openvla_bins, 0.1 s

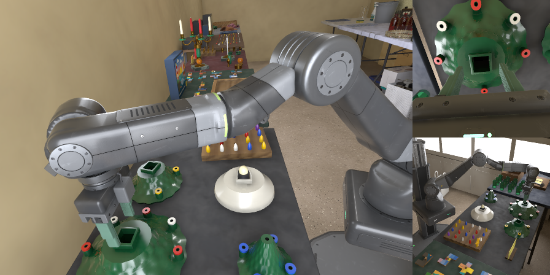R -171 176 468, 9 86 50, 10 -51 86, 63. Base. Camera 478, -9 -86 -50

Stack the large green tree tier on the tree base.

129 134 132 128 128 128 145 128 128 128
